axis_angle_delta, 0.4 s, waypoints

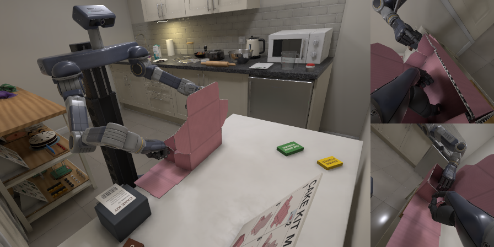R 590 -174 56, 9 12 -99, 2 99 12, 0, tips 33 78 94, 29 111 121, 5 40 64, -9 38 59, -22 37 54. L 620 61 18, 26 0 -97, -7 100 -2, 58, tips 14 -12 124, 20 -84 125, 4 -85 125, -12 -86 121, -27 -88 109. Base. Camera 1133 -573 546, -62 65 -45, 76 64 -11

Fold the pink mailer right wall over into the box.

right position: 0.3 -2.2 1.0; rotation: 0.30 -0.94 -0.19 2.7; thumb: 0.0 -0.1 0.0; index: 0.0 -0.1 0.0; middle: 0.0 0.0 0.0; ring: 0.0 0.0 0.0; little: 0.0 0.0 0.0
left position: 0.0 0.2 -0.8; rotation: 0.95 0.28 0.17 1.0; gripper: 6.1; thumb: 0.0 0.3 0.0; index: 0.1 0.0 0.1; middle: 0.0 0.0 0.0; ring: 0.0 0.0 0.0; little: 0.0 -0.1 0.0
